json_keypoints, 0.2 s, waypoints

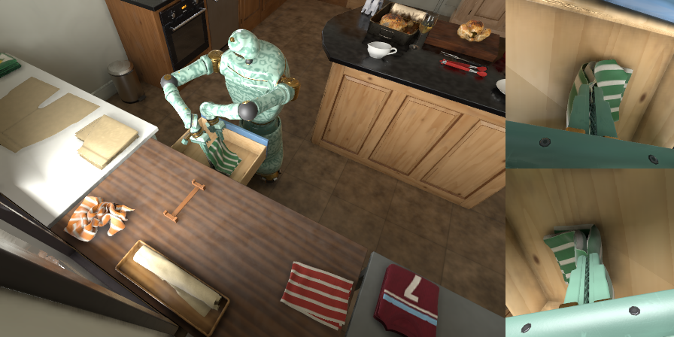R 568 -36 751, 1 33 -94, 1 -94 -33, 2. L 431 -28 735, 0 33 -94, 1 94 33, 4. Base. Camera 1254 669 1920, -50 -29 -81, -52 85 2
{"right": {"points": [566.1, -75.5, 864.4, 567.6, -25.2, 754.8, 567.7, -46.2, 747.5]}, "left": {"points": [431.0, -68.3, 848.6, 431.4, -17.1, 739.4, 431.2, -39.8, 731.4]}, "base": [0.0, 0.0, 0.000]}

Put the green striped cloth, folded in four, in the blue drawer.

{"right": {"points": [566.8, -85.4, 857.0, 567.5, -34.9, 747.6, 567.6, -53.9, 740.7]}, "left": {"points": [431.7, -75.4, 842.2, 431.9, -27.5, 731.7, 431.7, -46.4, 725.3]}, "base": [-0.1, 0.2, -0.001]}
